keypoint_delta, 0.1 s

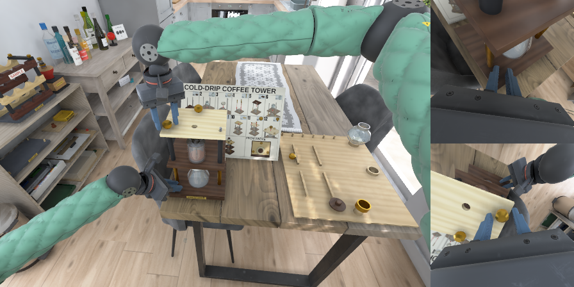R -139 358 501, 0 100 1, -87 0 -49, 42. L -136 608 467, 54 70 47, 65 0 -76, 16. Base. Camera 651, 0 66 75, 100 0 0

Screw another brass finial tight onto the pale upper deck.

R500500500482501520517501481 L501505501499502498499503498 B500500500
